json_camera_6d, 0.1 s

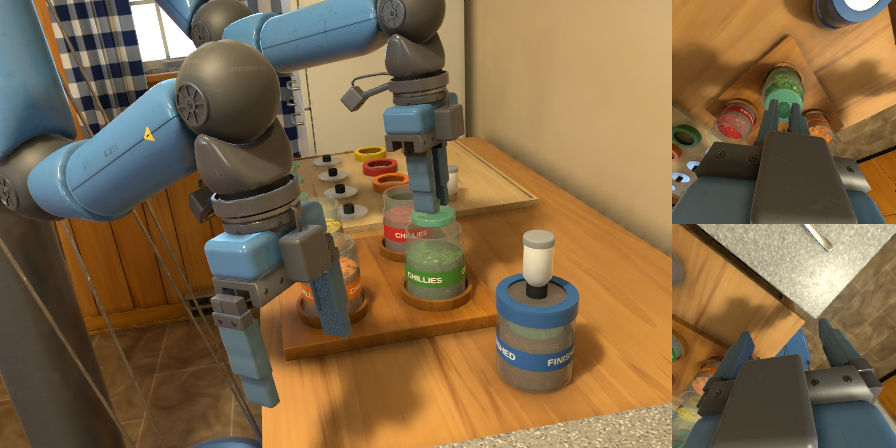R -30 111 476, 22 93 31, -57 38 -73, 94. L 119 -31 691, 16 92 35, -63 37 -69, 18. Base. Camera 410, -10 -91 -39
{"right": {"position": [-0.030, 0.111, 0.476], "rotation": [0.795, 0.017, -0.606, -0.566, 0.378, -0.732], "gripper": 0.094}, "left": {"position": [0.119, -0.031, 0.691], "rotation": [0.762, 0.106, -0.639, -0.627, 0.366, -0.688], "gripper": 0.018}, "base": [0.000, 0.000, 0.000]}

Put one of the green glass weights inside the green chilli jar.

{"right": {"position": [-0.030, 0.111, 0.476], "rotation": [0.795, 0.017, -0.606, -0.566, 0.378, -0.732], "gripper": 0.094}, "left": {"position": [0.119, -0.029, 0.692], "rotation": [0.762, 0.108, -0.638, -0.627, 0.366, -0.687], "gripper": 0.009}, "base": [0.000, 0.000, 0.000]}
